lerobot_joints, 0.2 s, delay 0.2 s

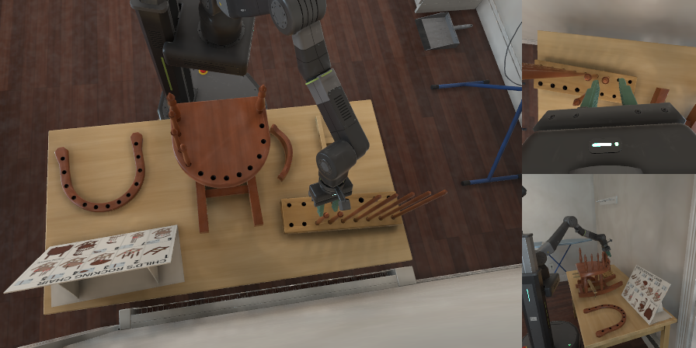R joints 50 59 55 -8 45 19, 473 -618 240, 16 -33 -93, -90 -44 0, 36. Torso joints 452. Base. Camera 231 -891 1303, 3 32 -95, 99 12 7
{"j1.pos": 49.6, "j2.pos": 59.4, "j3.pos": 55.0, "j4.pos": -7.6, "j5.pos": 44.5, "j6.pos": 18.5, "grip.pos": 32, "t1.pos": 452.4, "forward.pos": 0.0, "left.pos": 0.0, "turn_left.pos": 0.0}

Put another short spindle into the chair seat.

{"j1.pos": 48.9, "j2.pos": 62.5, "j3.pos": 52.8, "j4.pos": -7.6, "j5.pos": 43.5, "j6.pos": 18.3, "grip.pos": 32, "t1.pos": 452.4, "forward.pos": 0.0, "left.pos": 0.0, "turn_left.pos": 0.0}
